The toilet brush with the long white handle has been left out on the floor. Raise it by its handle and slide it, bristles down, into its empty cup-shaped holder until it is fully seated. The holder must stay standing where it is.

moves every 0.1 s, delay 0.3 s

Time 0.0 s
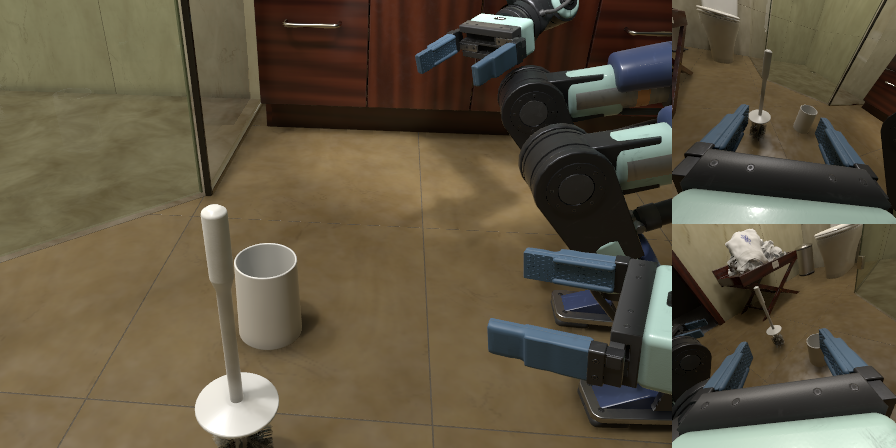C532 R539566455425524439439509579094e570482515 L537581350414515550550496587094e593501299

hold
L492498502499499498500
L478496504497498494500
L461493508494498489500
L450492510492497485500
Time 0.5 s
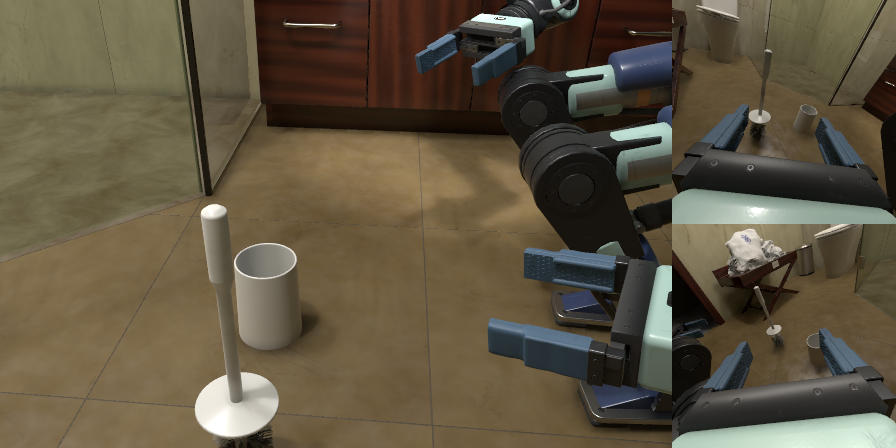C532 R539566455425524439439509579094e570482515 L537581350414515550549496587094e593501299

L444492512491496483500
L442494513491496483500
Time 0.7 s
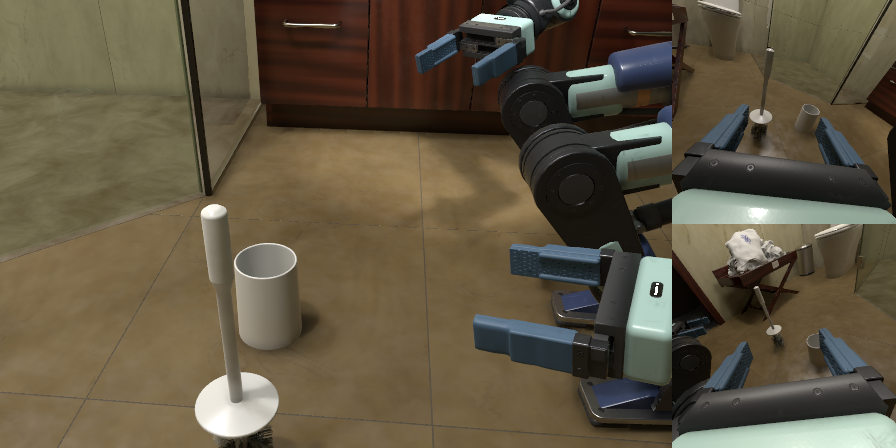C532 R539566455425524439439509579094e570482515 L532580351414520548548496588094e592499299

L442496514491496483500
L442498514492496483500
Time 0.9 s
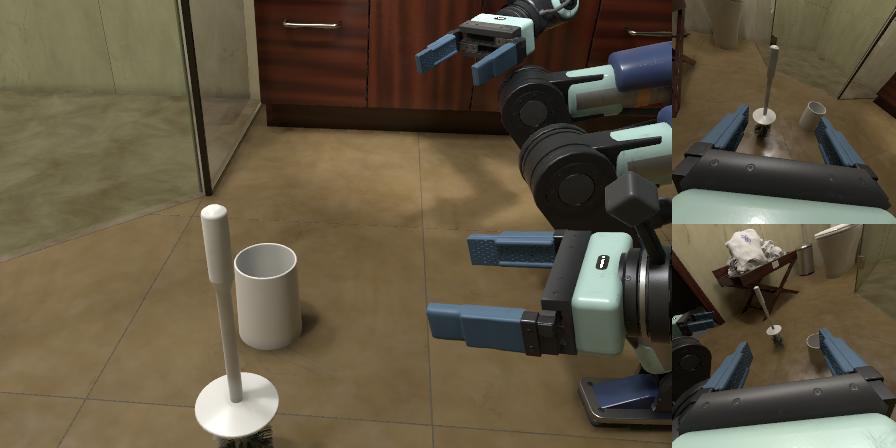C532 R539566455425524439439509579094e570482515 L523579353416531545546496589094e586493300

L447500513492496484500
L454503512493496486500
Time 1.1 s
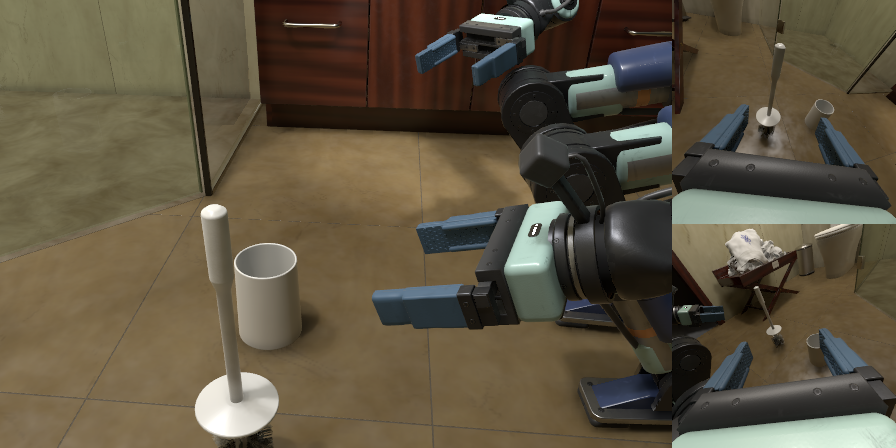C532 R539566455425524439439509579094e570482515 L512578356419542541543497590094e578487303

L468504509495497490500
L483502504497498494500
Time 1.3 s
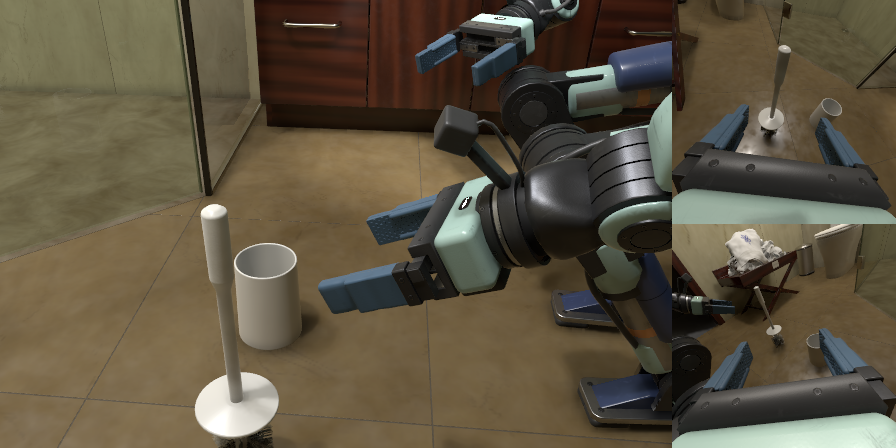C532 R539566455424524439439509579094e570482515 L502578359423552536541497591094e570482308

hold
L500500499
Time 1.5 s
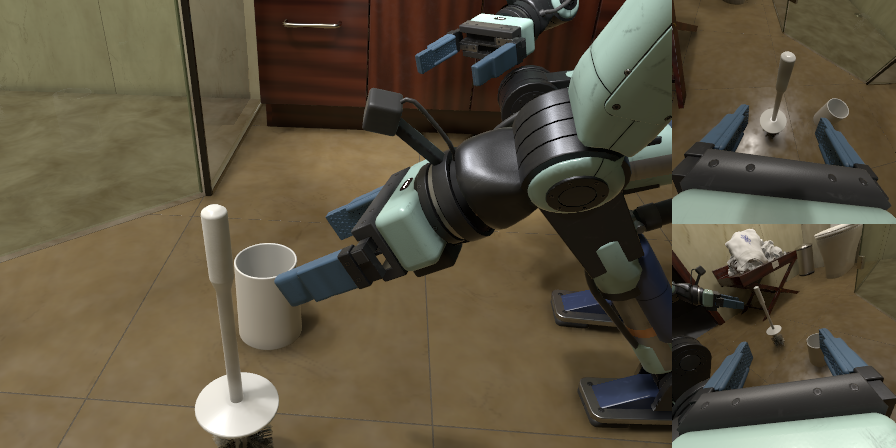C532 R539566455425524439439509579094e570482515 L494578361427560532539498592094e562478314

hold
L500500501500500500472
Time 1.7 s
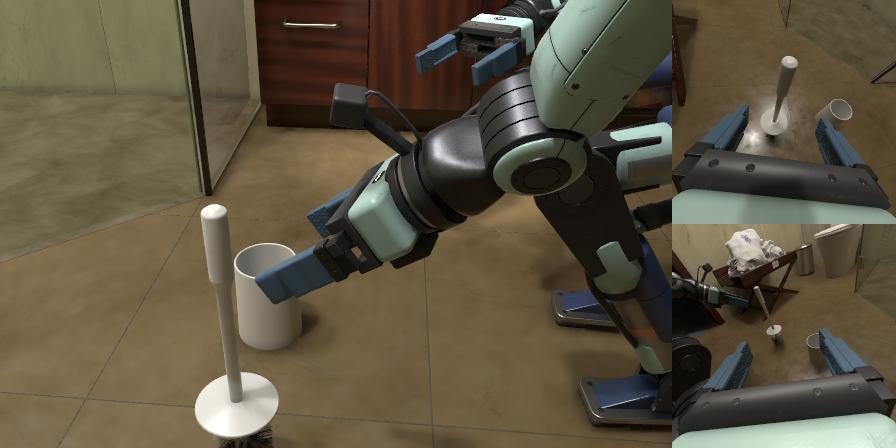C532 R539566455425524439439509579094e570482515 L491579362428563531538498593094e559476318

L490503503499500499500
L474508507498499496500
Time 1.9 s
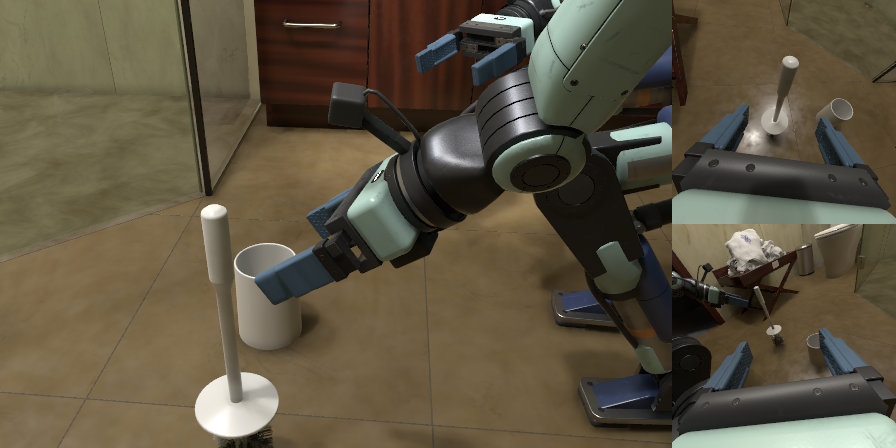C532 R539566455424524439439509579094e570482515 L491579362429563530538498593094e558476318

L457512512496499493500
L448515516496498491500e466505548
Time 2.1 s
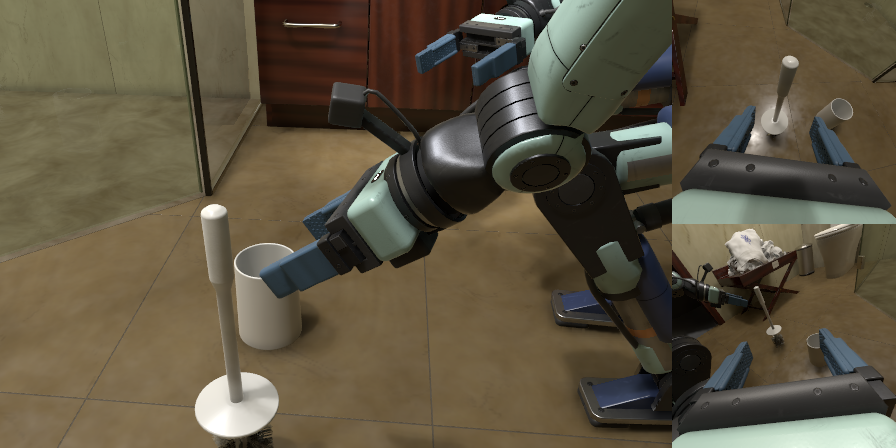C532 R539566455424524439439509579094e570482515 L491579362429563530538498593066e558476318

L452513516496498491500e467506551
L462509513496498493500e475504544
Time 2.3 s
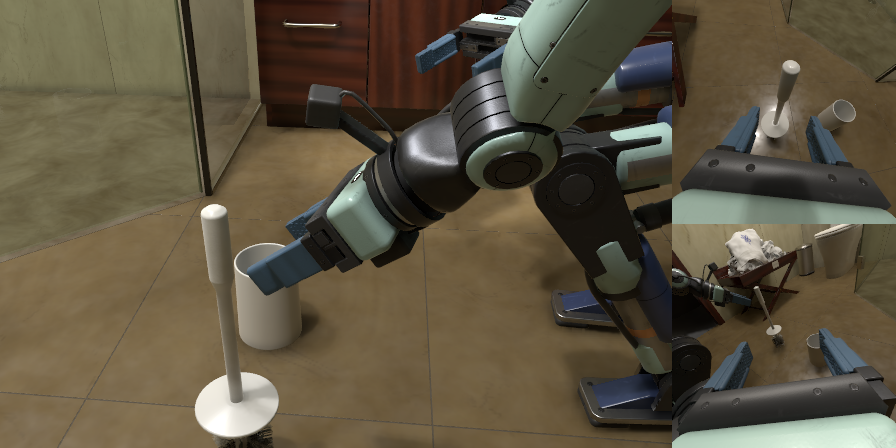C532 R539566455424524439439509579094e570482515 L486580363430565529537498593066e556476321

L478505507e486502528
L489502503e493501515
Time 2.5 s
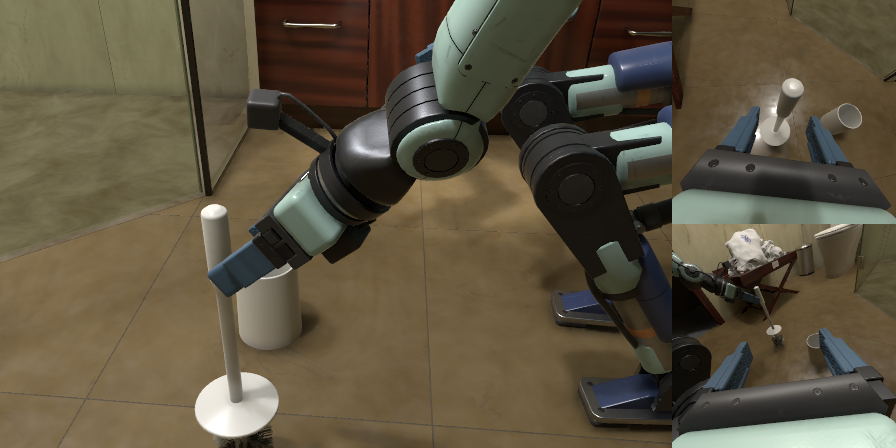C532 R539566455425524439439509579094e570482515 L476583367434570527536499593066e550478328

hold
hold
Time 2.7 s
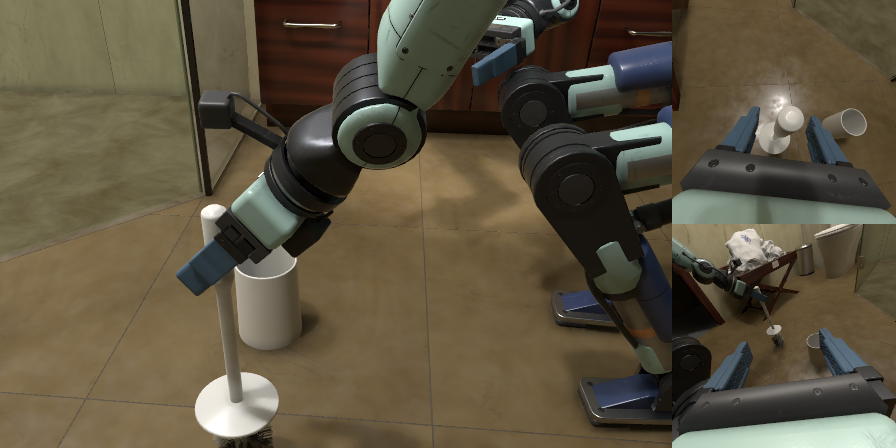C532 R539566455425524439439509579094e570482515 L470585369437573524535500594066e545479337

hold
L500499500500500500460
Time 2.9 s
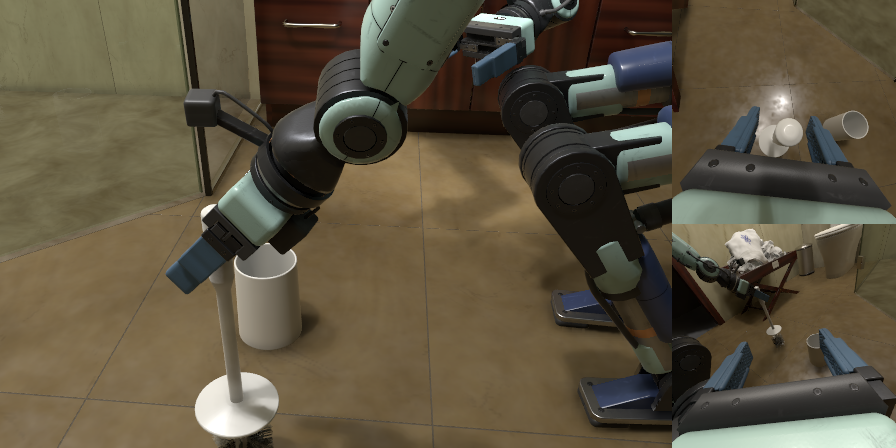C532 R539566455424524439439509579094e570482515 L468585370437574524535500594066e544479340

L500500500500500500460
L500500500500500500460
L501500500500500500470
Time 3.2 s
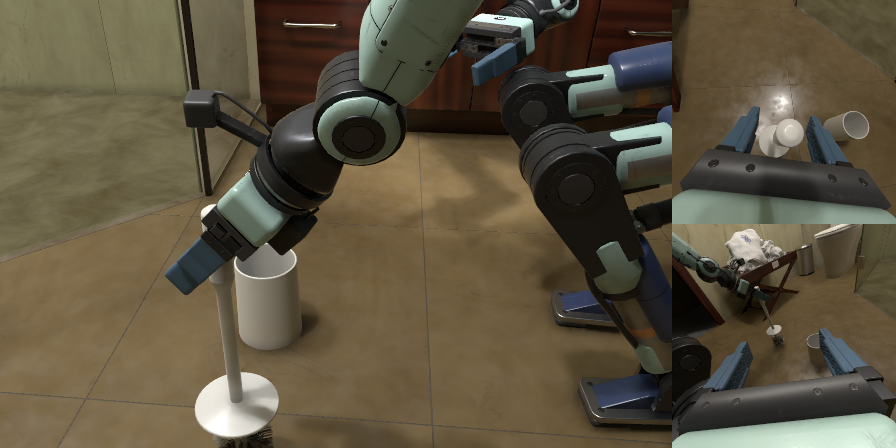C532 R539566455424524439439509579094e570482515 L468585369437574524535500594066e544479341

hold
L500493501
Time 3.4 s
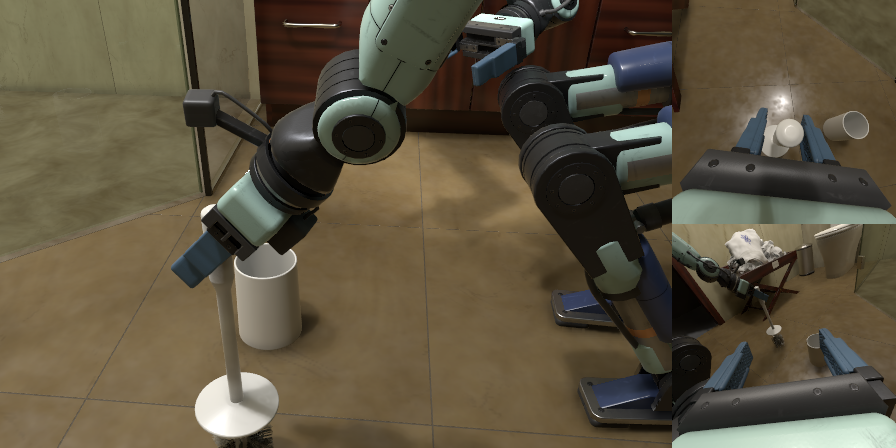C532 R539566455425524439439509579094e570482515 L468585369437574524535500594031e544479341

L500482502
L499465507500501500500e497464510
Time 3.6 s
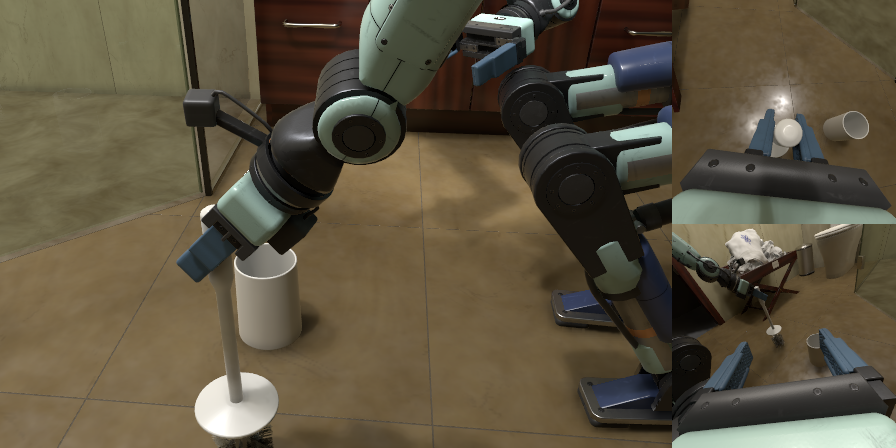C532 R539566455425524439439509579094e570482515 L468585369437574524535500594028e544479341

L500451514500502500500e497448518
L500444524500504500500e498444525
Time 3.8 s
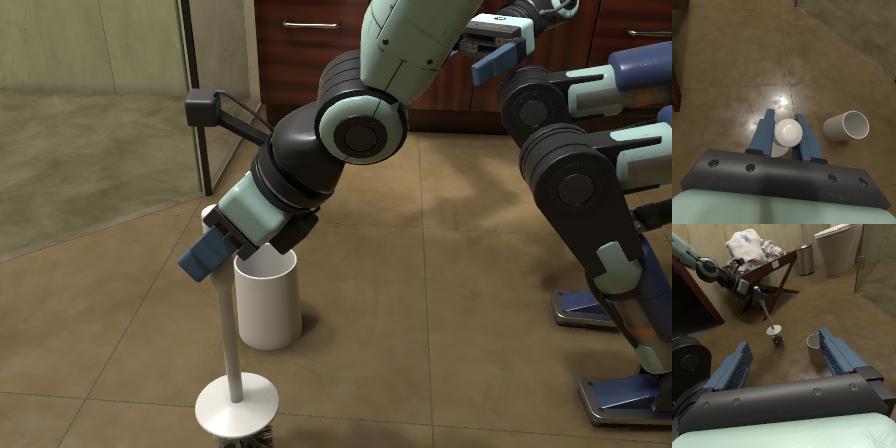C532 R539566455425524439439509579094e570482515 L469585369437574524535500594028e544479341

L500444533500506500500e501448526
L500449541500508500500e503455527
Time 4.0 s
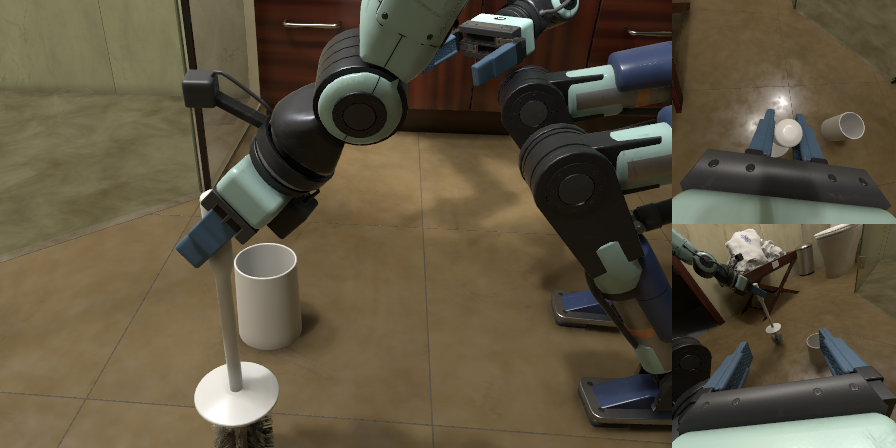C532 R539566455425524439439509579094e570482515 L469580370437574524535500594027e543473342

L500455548500509500500
L501460554500510500500
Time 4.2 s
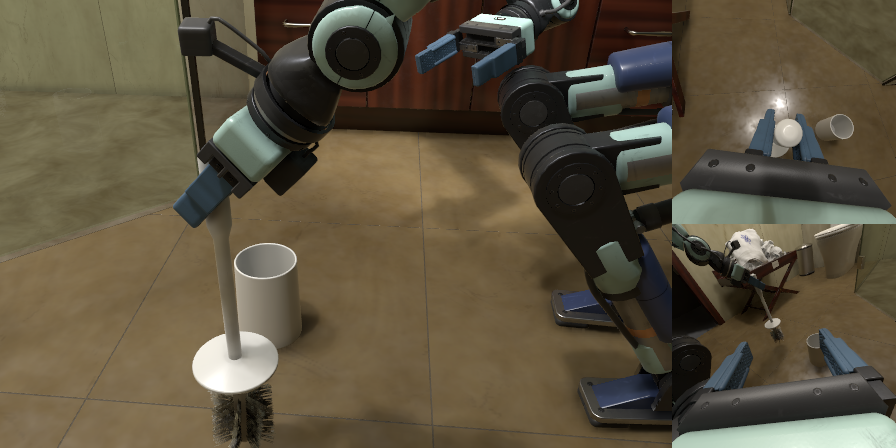C532 R539566455425524439439509579094e570482515 L469570374438574525537500593027e543463346

L501466557500510500500
L501472560500510500500
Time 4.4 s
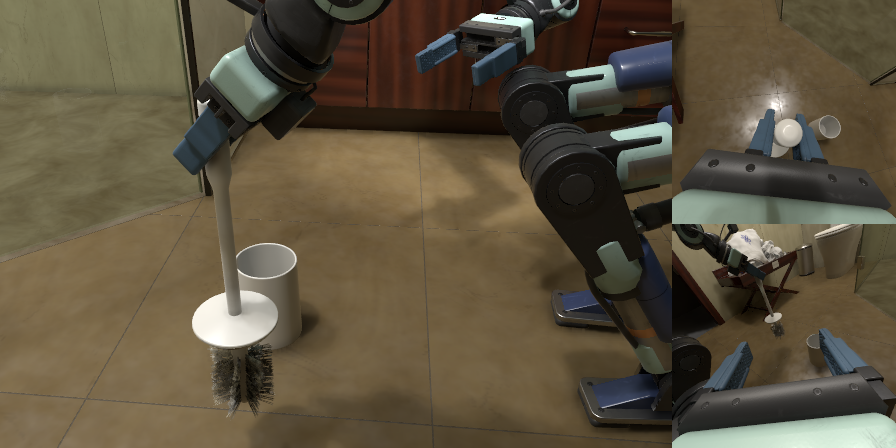C532 R539566455425524439439509579094e570482515 L469560381439574528542500591027e544454351

L501478563500509500500e500487536
L501483564500509501500e499492538
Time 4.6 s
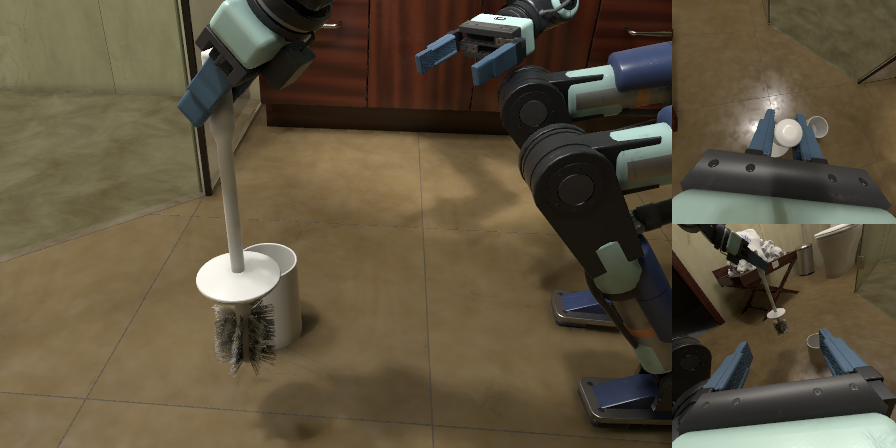C532 R539566455425524439439509579094e570482515 L469552390441574531547500588027e545448356

L501490566500509501500e497500537
L501496561500509500500e497505532
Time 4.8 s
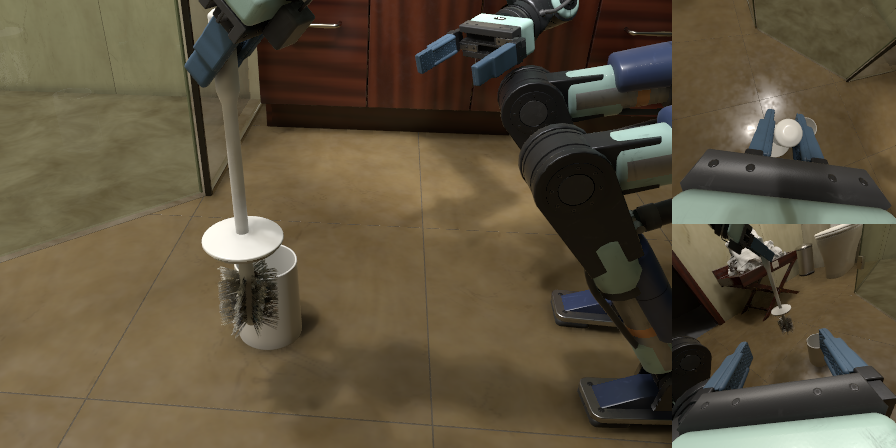C532 R539566455425524439439509579094e570482515 L470547401443574535552500585027e545445360

L501500555501508500500e495511526
L501503543501506500500
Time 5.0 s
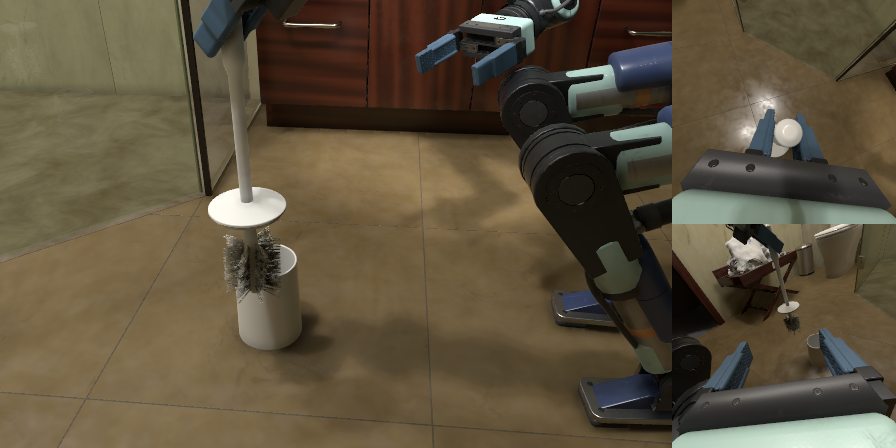C532 R539566455425524439439509579094e570482515 L470544413445574538557500582027e545443367

L501504531501504500500
L501503519
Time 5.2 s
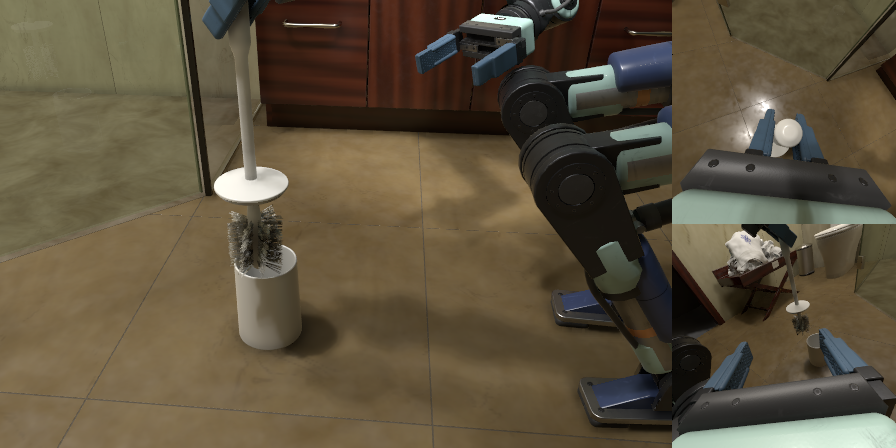C532 R539566455425524439439509579094e570482515 L471543425447574541562500579027e545444374

L500501509500501500500
hold
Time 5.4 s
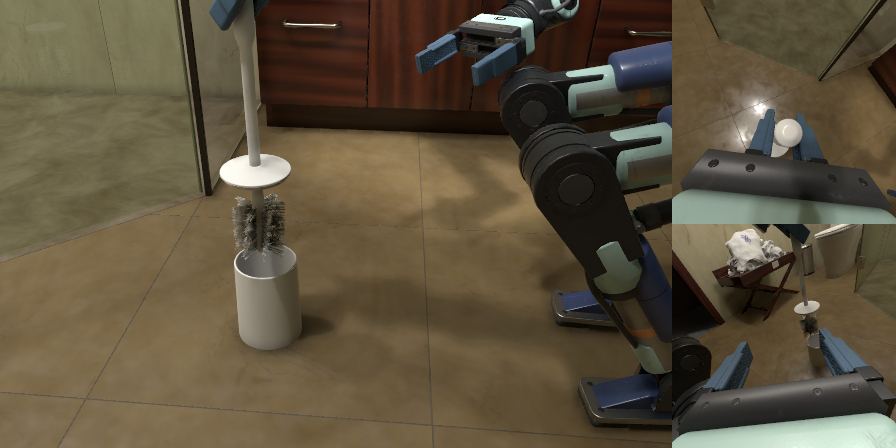C532 R539566455425524439439509579094e570482515 L471543433449574544565500576027e544446378

hold
hold
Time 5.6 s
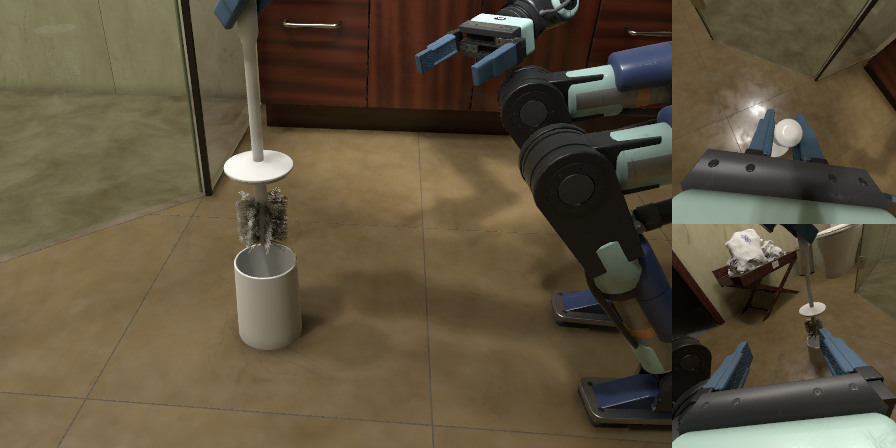C532 R539566455425524439439509579094e570482515 L471544438450574545566499575027e543447380

L501514500499500500500
L500529501498500500500
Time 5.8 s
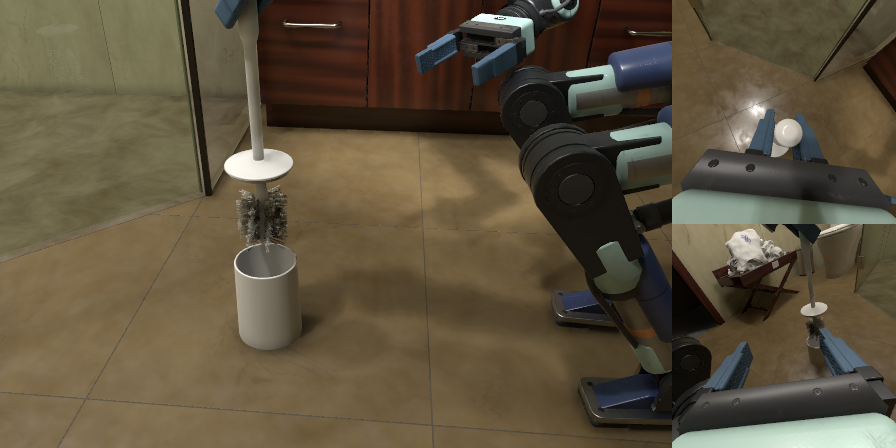C532 R539566455425524439439509579094e570482515 L471544438450574545567500575027e543448380

L500544502
L498549502
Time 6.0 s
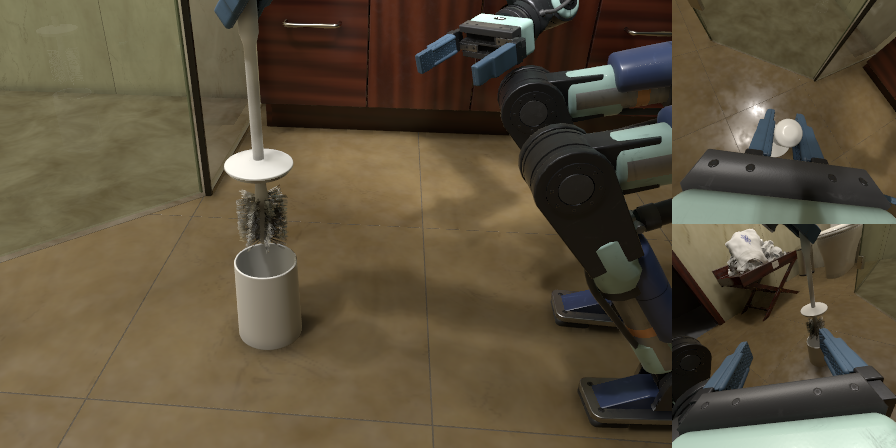C532 R539566455425524439439509579094e570482515 L471544438450574545567500575027e543448380

L499553502499500499500
L498554502498500498500
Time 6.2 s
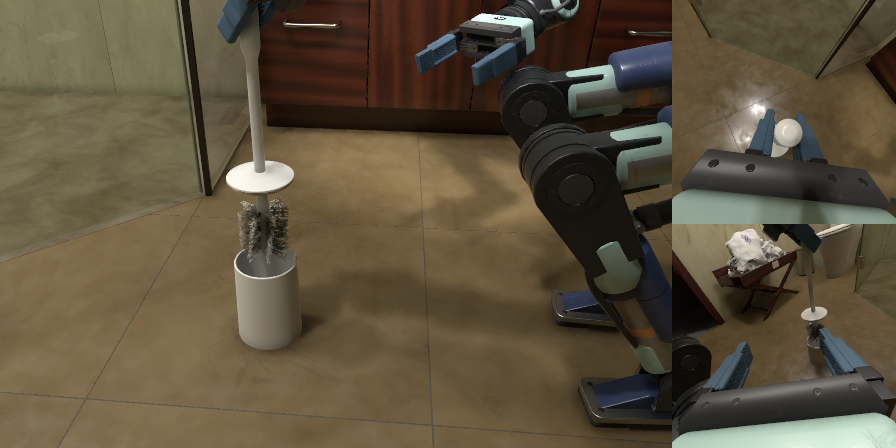C532 R539566455425524439439509579094e570482515 L471550439450574544567501575027e543450382

L498549503497500497500
L497542502
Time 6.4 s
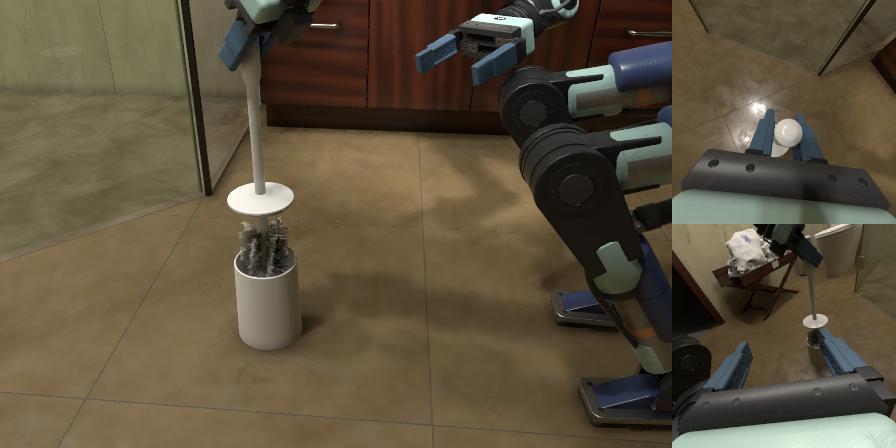C532 R539566455425524439439509579094e570482515 L471560439450575544567501575027e541457385

L498531501499500498500
L499521500499500499500
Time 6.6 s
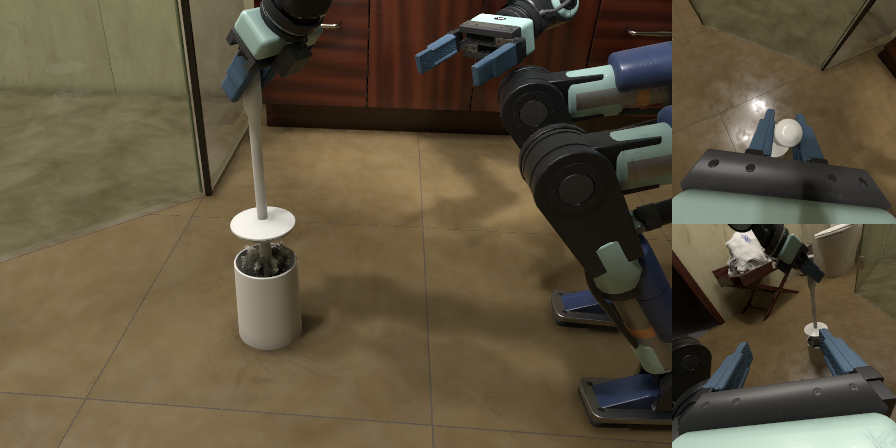C532 R539566455425524439439509579094e570482515 L470569440451576543567501574027e540466387

L499512501
L500507501
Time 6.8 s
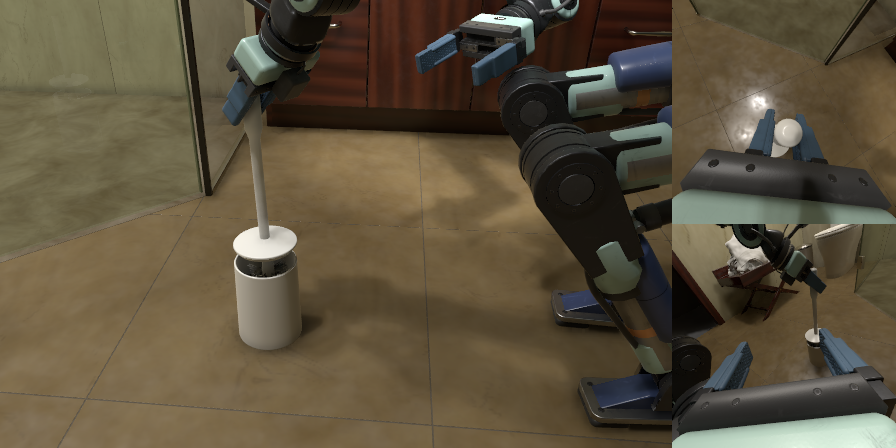C532 R539566455425524439439509579094e570482515 L470577440452577542567501574027e539474388

L498503502
L497501502
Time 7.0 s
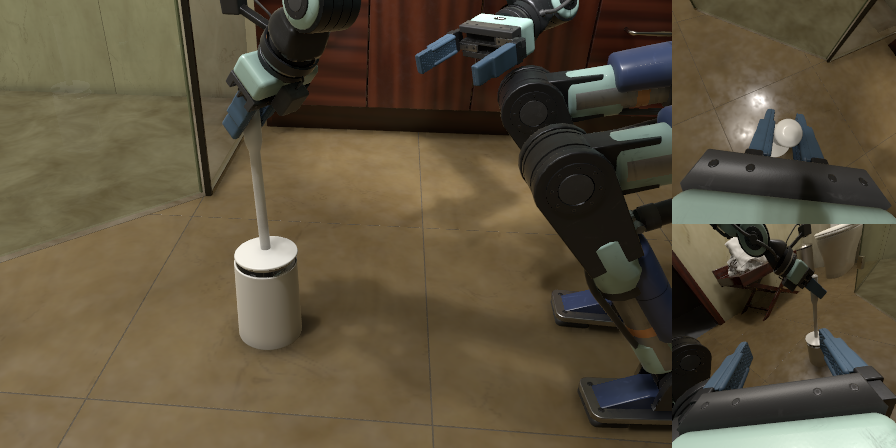C532 R539566455425524439439509579094e570482515 L470581440453578541567501574027e539479387

L495501499502500499500
L495500493504500498500
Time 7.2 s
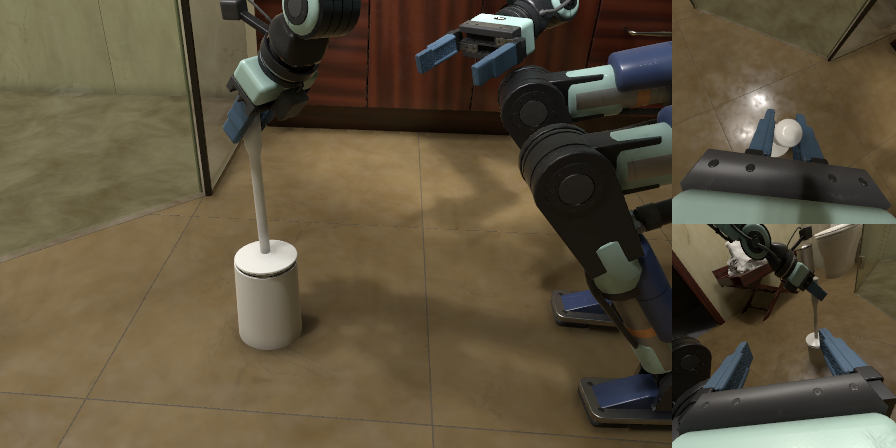C532 R539566455425524439439509579094e570482515 L470582440453578541567501574027e539481387

L495500489506500499500
L498499489505500501500
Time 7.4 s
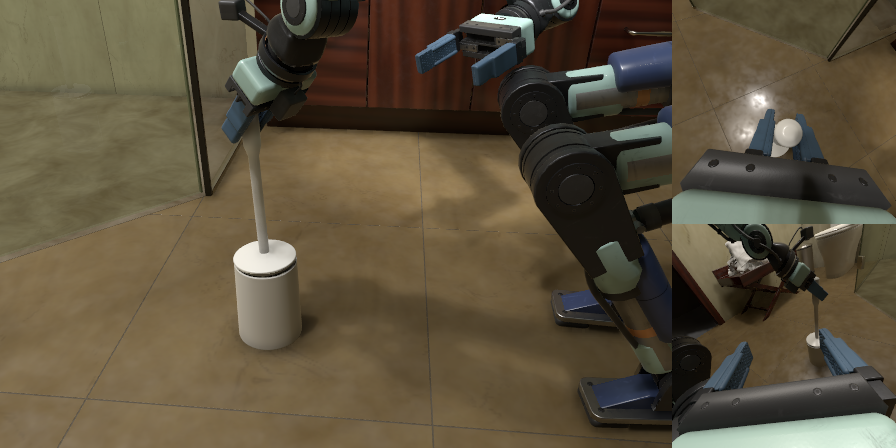C532 R539566455425524439439509579094e570482515 L469582441453578541567501574027e539481387

L502502495
L505502500500500503500
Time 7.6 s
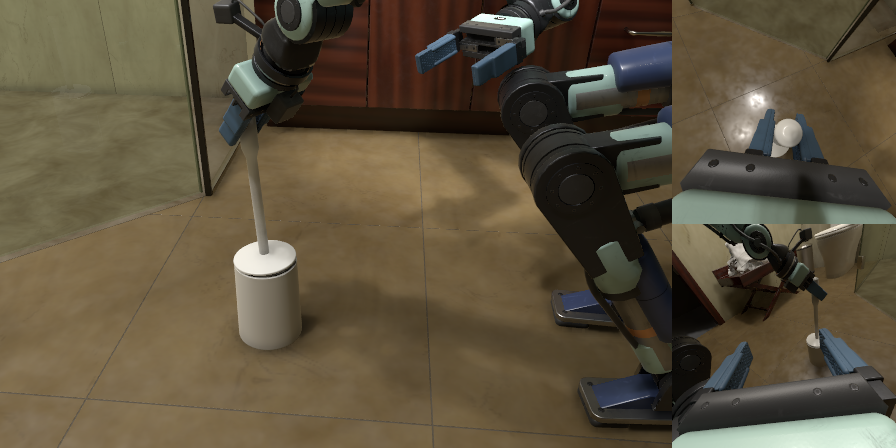C532 R539566455425524439439509579094e570482515 L468582439454578543567498574027e539484384

L508503505497500504500
L509502504497500505500e502483529
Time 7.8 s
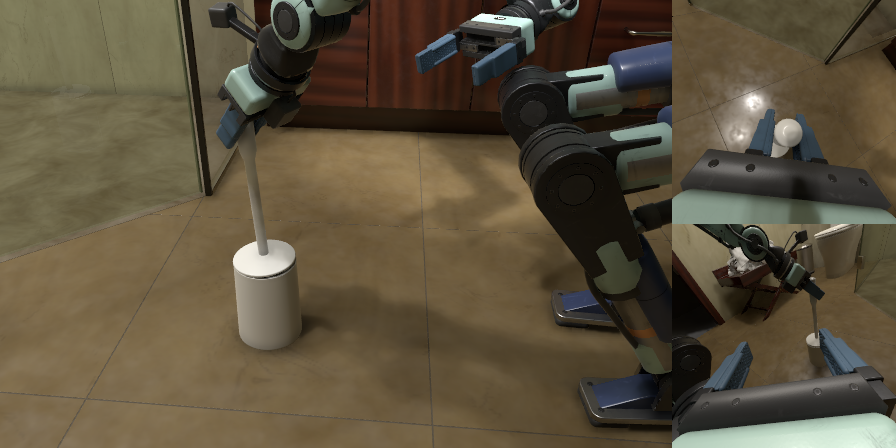C532 R539566455425524439439509579094e570482515 L468582437454576546567496574027e538486378

L506502502e502490520
Le501497506
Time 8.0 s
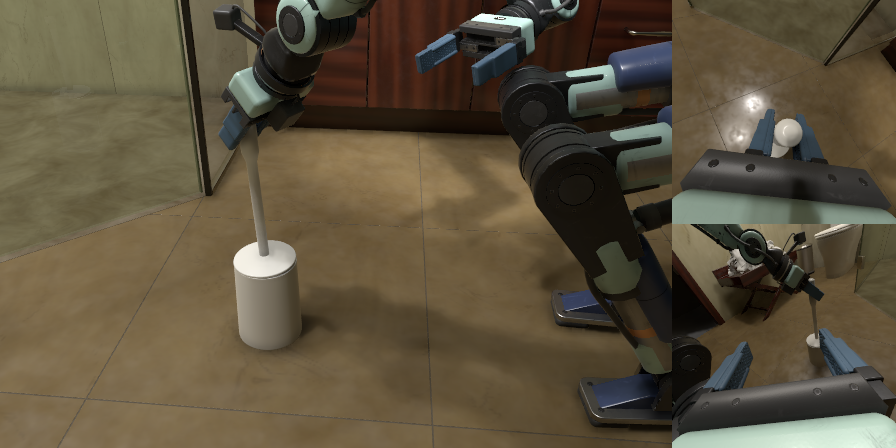C532 R539566455425524439439509579094e570482515 L469583438452575546567497574027e538485379

hold
L500501500499500500500
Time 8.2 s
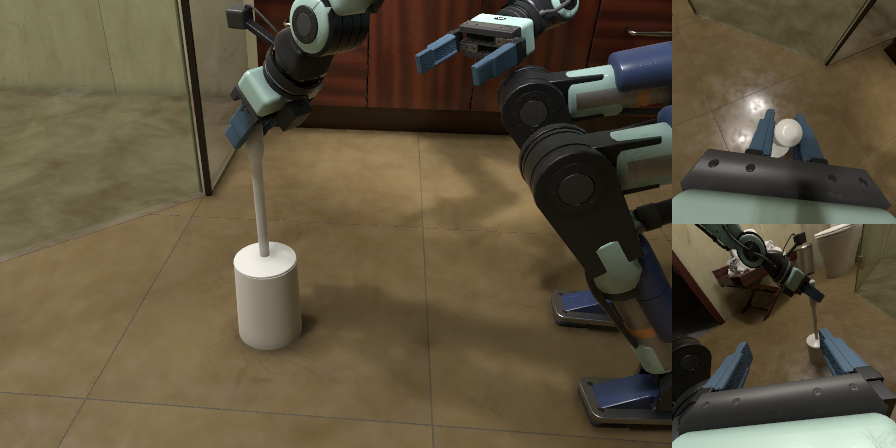C532 R539566455425524439439509579094e570482515 L471583439450574545567500574027e539481385

hold
hold
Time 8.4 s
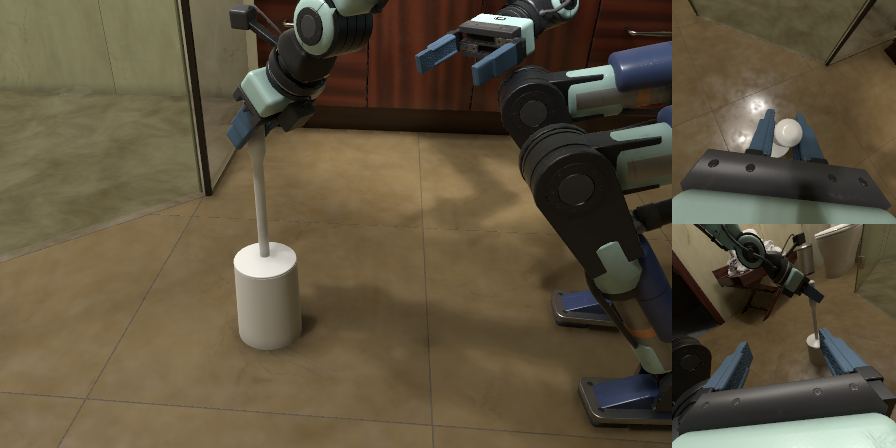C532 R539566455425524439439509579094e570482515 L471583438450574545567500574027e539481387

L500501500499500500540
L500501500499500500540
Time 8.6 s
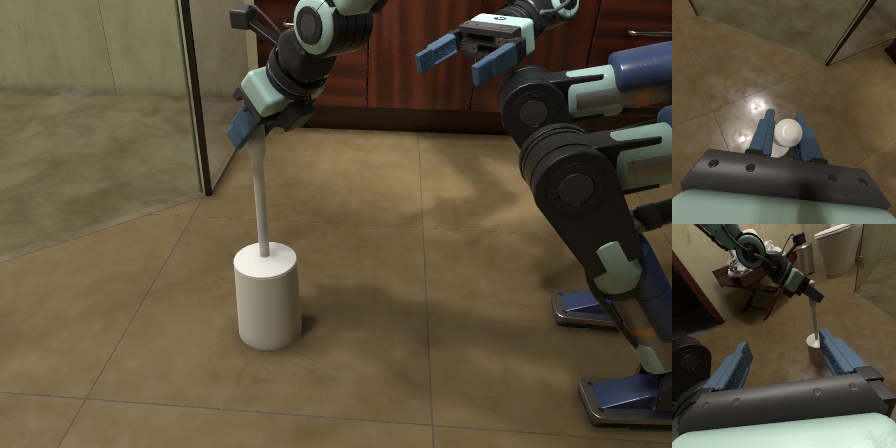C532 R539566455425524439439509579094e570482515 L471583439449574545567501574027e539481387

L500500500500500500540
L500500500500500500526
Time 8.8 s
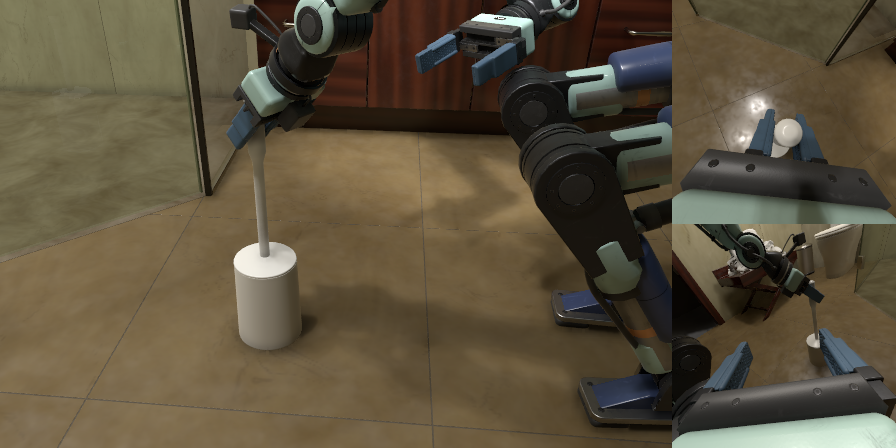C532 R539566455425524439439509579094e570482515 L471583439449574545567501574030e539480387

hold
hold
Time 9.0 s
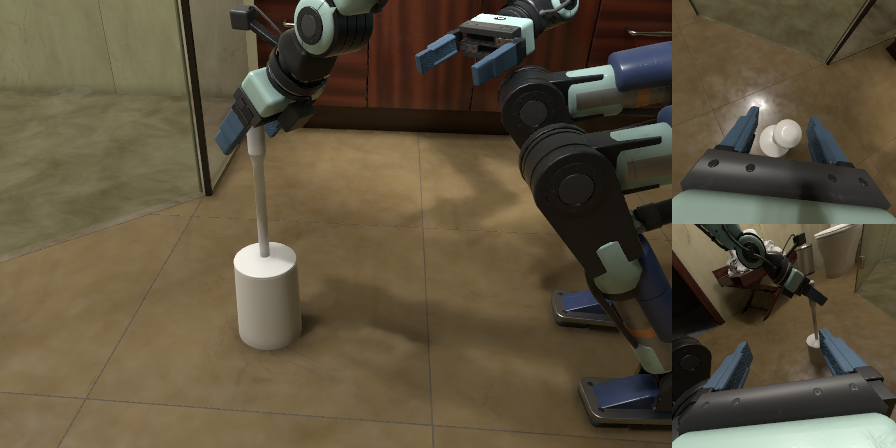C532 R539566455425524439439509579094e570482515 L471583439450574544567501574070e539480387

hold
hold
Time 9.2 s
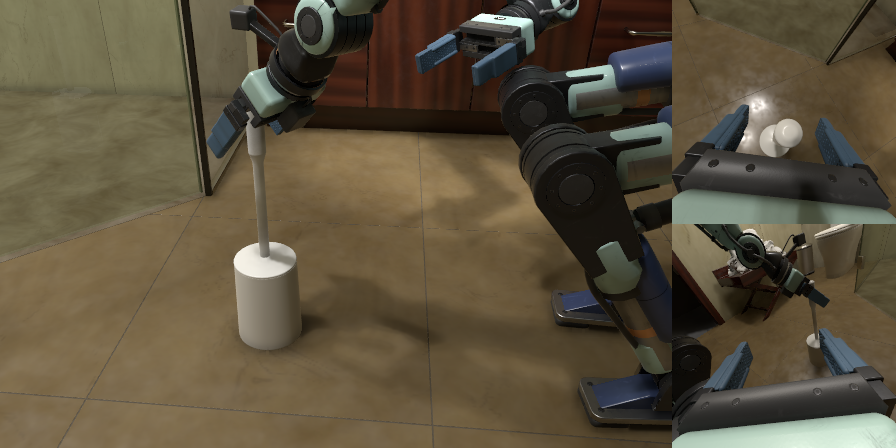C532 R539566455425524439439509579094e570482515 L471583438450574544567501574094e539480387

L502499498
L509494492
L519486484
L528478476
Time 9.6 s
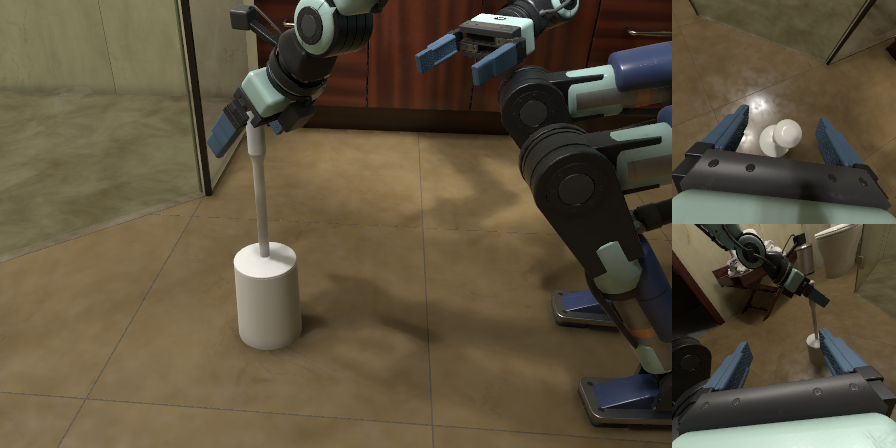C532 R539566455425524439439509579094e570482515 L471583439450574544567501574094e539480387

L535472471
Re500500500 L537469468e505450485
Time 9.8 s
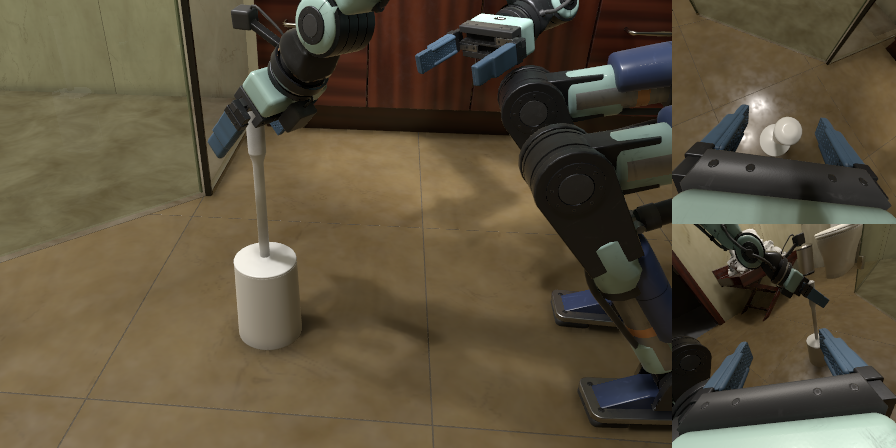C532 R539566455425524439439509579094e570482515 L472583438450574544567501574094e539479387

L537467469
L531471475
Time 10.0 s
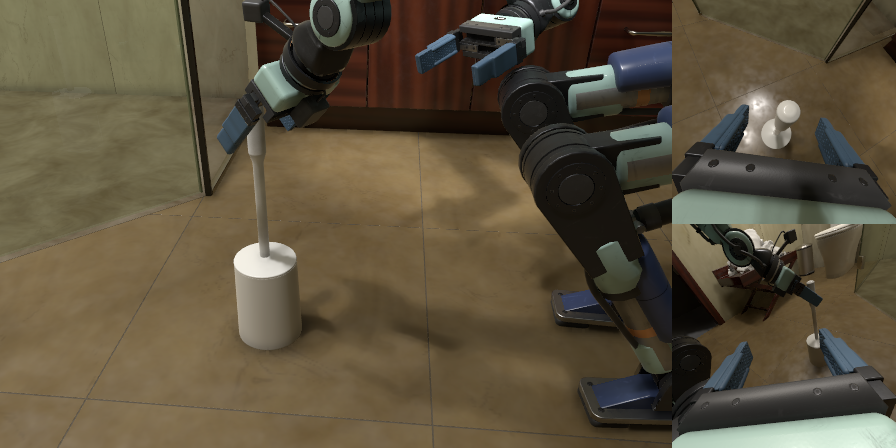C532 R539566455425524439439509579094e570482515 L477579434449574544567501574094e539471387

L523478481
L513488490
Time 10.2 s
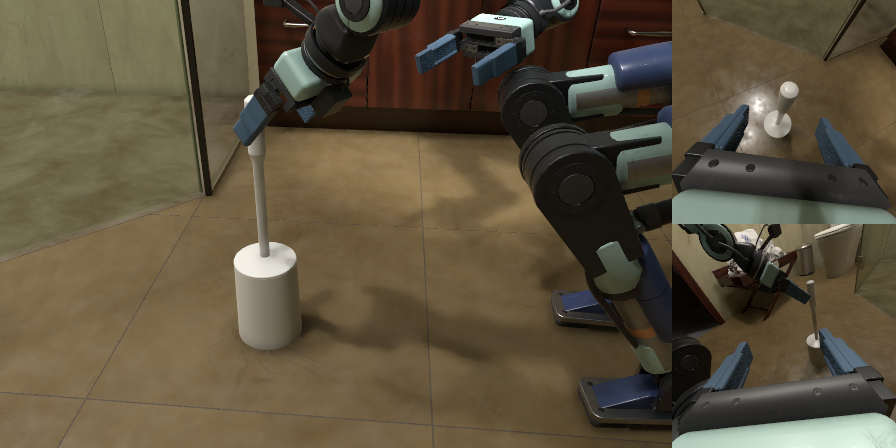C532 R539566455425524439439509579094e570482515 L483573428449574544567501575094e540462385

hold
hold
